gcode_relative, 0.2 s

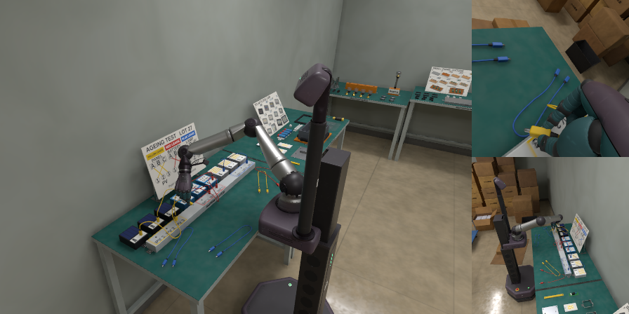R 515 180 147, -2 -2 -100, -50 87 -1, 0, tips 15 37 125, 16 58 127, 7 45 63, -10 43 56, -22 42 51. Base. Camera -328 1086 1040, 47 -75 -47, -85 -53 0

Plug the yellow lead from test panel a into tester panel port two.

G91 G1 X15.8 Y39.5 Z0.0 A3.2 B-7.6 C-8.7 S0.0
